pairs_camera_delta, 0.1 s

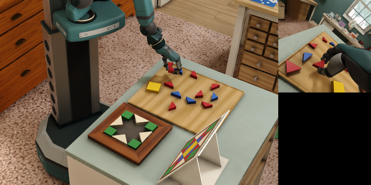R 150 -107 2130, 3 72 69, 85 35 -40, 24, tips 15 27 124, 24 67 125, 6 65 124. Base. Camera 1352, 4 -76 -65

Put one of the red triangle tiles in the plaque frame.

position x=-20 y=+10 z=-41 rotation rx=-2.1 ry=+1.3 rz=+2.2 grip=-15 thumb thumb_x=+0 thumb_y=+4 thumb_z=-1 index index_x=-1 index_y=-3 index_z=-1 middle middle_x=+0 middle_y=-1 middle_z=+0 | base forward=+0 left=+0 turn_left=+0.0
